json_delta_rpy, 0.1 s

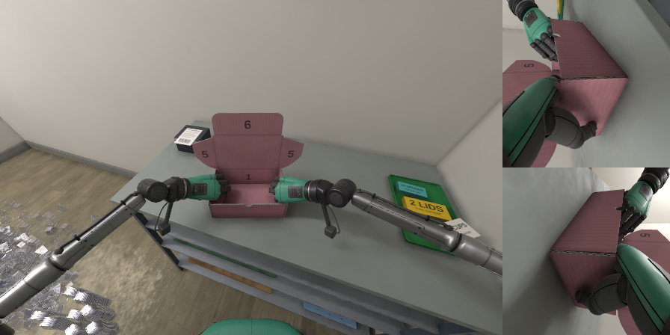R 503 -96 31, 68 10 -73, -9 99 5, 4, tips 15 32 125, 23 51 126, 4 52 124, -13 51 122, -28 52 109. L 507 122 35, 68 -8 -73, 7 100 -5, 20, tips 16 -35 122, 21 -71 125, 4 -68 124, -12 -69 121, -28 -68 109. Base. Head 0 40. Camera 114 0 533, 71 0 -70, 1 -100 0

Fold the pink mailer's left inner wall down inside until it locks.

{"right": {"grip": 0.00}, "left": {"position": {"x": 0.0, "y": -0.4, "z": -2.2}, "grip": 0.05, "thumb": {"thumb_x": 0.0, "thumb_y": 2.1, "thumb_z": 1.1}, "index": {"index_x": -0.7, "index_y": -1.3, "index_z": 1.0}, "middle": {"middle_x": 0.0, "middle_y": -1.2, "middle_z": 0.1}}}
